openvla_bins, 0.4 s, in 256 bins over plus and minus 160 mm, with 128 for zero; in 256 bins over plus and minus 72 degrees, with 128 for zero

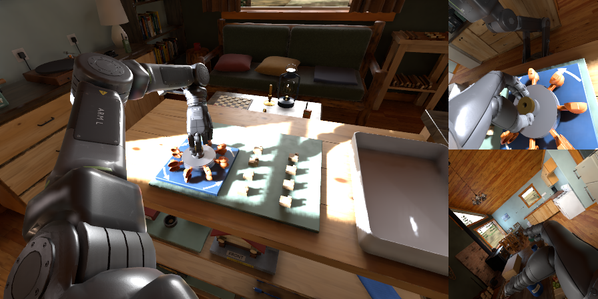R 489 10 -153, 73 -39 56, 67 24 -70, 96, tips 15 -12 123, 21 106 124, 4 106 125, -13 107 122, -28 104 102. L -88 -5 704, 3 76 65, -11 -64 76, 33, tips 14 -24 125, 25 -70 125, 6 -73 125, -10 -43 56, -22 -42 51. Base. Head 49 38. Camera 531, -4 -77 -64

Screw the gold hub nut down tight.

127 128 128 128 128 128 255 128 128 128 128 128 128 128 128 128 128 128 128 128 128 128 126 128 128 125 72 82 89 128 131 128 127 128 128 128 129 128 128 128 131 128 129 130 128 128 128 128 128
